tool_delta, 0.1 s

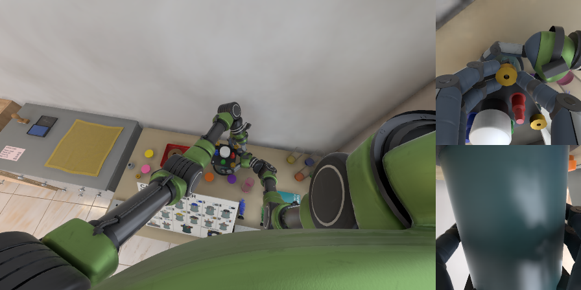R 36 909 374, -98 19 9, -9 -1 -100, 99, tips 0 -55 145, 12 61 146, -12 61 146. L 94 821 407, 0 100 0, 69 0 -73, 16, tips 0 16 145, 12 -18 146, -12 -14 145. Base. Head -14 63. Camera 984, 0 89 46, 100 0 0

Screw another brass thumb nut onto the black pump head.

R503499500500500500485t500541495i500461499m500460499 L501500501500500500485t500493497i500506498m500503499 B500500500 E500500
